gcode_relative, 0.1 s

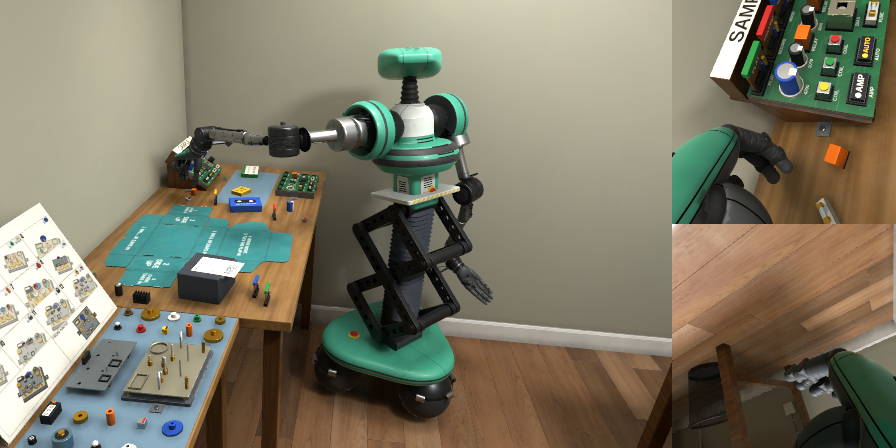R -200 -287 452, -95 32 -1, -20 -63 -75, 96, tips 15 -12 123, 21 106 124, 4 106 125, -13 107 122, -28 104 102. L 518 620 878, 0 17 -99, -100 -1 0, 58, tips 15 -10 124, 24 -84 125, 6 -82 125, -10 -40 66, -21 -39 60. Base. Camera -1156 1437 1546, 67 -62 -41, -65 -75 7

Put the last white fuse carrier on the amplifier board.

T2 G91 G1 X0.0 Y0.0 Z0.0 A0.0 B0.0 C0.0 S37.4
T2 M100 (thumb) 0.0 -2.5 0.0
T2 M100 (index) 0.0 3.9 0.1
T2 M100 (middle) 0.0 3.8 0.0
